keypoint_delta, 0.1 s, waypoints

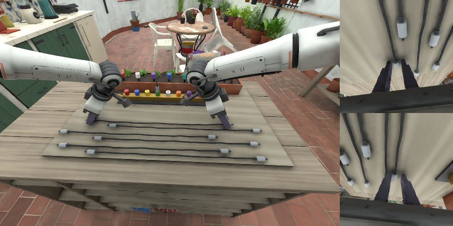R 231 403 342, 57 82 -2, 4 -1 100, 26. L -329 406 358, -58 81 3, -6 0 -100, 26. Base. Head 0 46. Camera 435, 0 72 70, 100 0 0

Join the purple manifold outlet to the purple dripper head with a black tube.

R500504501500500502500500493 L500501500500500505500500496 B500500500 E501500
